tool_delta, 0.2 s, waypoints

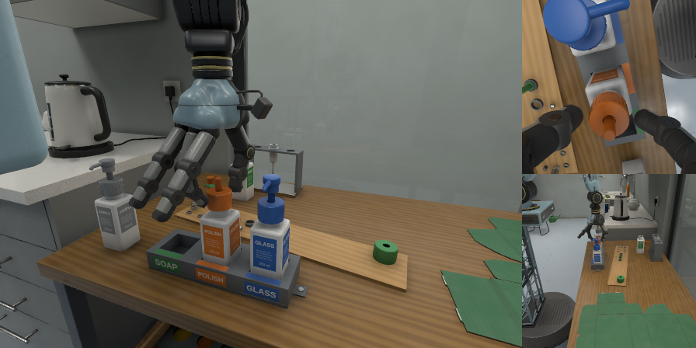R -71 164 414, 0 100 0, -62 1 -78, 54, tips 0 -40 176, 30 125 157, 0 37 178, -30 125 157. Base. Camera 339, 0 32 95, 100 0 0

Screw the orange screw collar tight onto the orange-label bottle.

R499499503500500500490t500505500i500500500m500495500r500500500 B500500500
